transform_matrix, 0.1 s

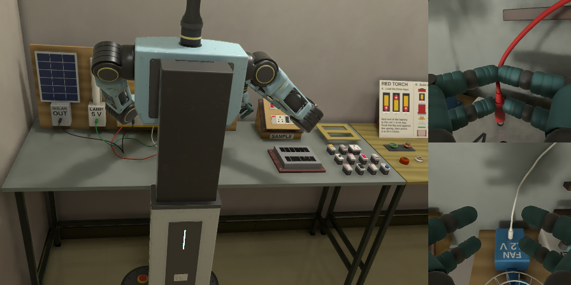R 352 -251 176, 17 -1 -99, 0 100 -1, 39, tips 19 -28 112, 19 28 112, -19 28 112, -19 -28 112. L 450 -84 63, -4 -40 -92, 4 91 -40, 0, tips 19 4 108, 19 -7 109, -19 -10 107, -19 11 107. Base. Camera -1074 146 874, 85 -19 -49, -16 -98 10
right matrix: -0.986 0.002 0.166 0.352 0.001 1.000 -0.007 -0.251 -0.166 -0.007 -0.986 0.176; gripper: 0.039; thumb: 0.019 -0.028 0.112; index: 0.019 0.028 0.112; middle: -0.019 0.028 0.112; ring: -0.019 -0.028 0.112
left matrix: -0.998 0.044 -0.040 0.450 0.057 0.914 -0.401 -0.084 0.019 -0.403 -0.915 0.063; gripper: 0.000; thumb: 0.019 0.004 0.108; index: 0.019 -0.007 0.109; middle: -0.019 -0.010 0.107; ring: -0.019 0.011 0.107
base: 0.000 0.000 0.000

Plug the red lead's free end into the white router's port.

right matrix: -0.986 0.002 0.166 0.352 0.001 1.000 -0.007 -0.251 -0.166 -0.006 -0.986 0.176
left matrix: -0.998 0.046 -0.038 0.454 0.057 0.914 -0.402 -0.084 0.017 -0.403 -0.915 0.062; thumb: 0.019 -0.006 0.099; index: 0.019 0.009 0.094; middle: -0.019 0.004 0.096; ring: -0.019 -0.003 0.096
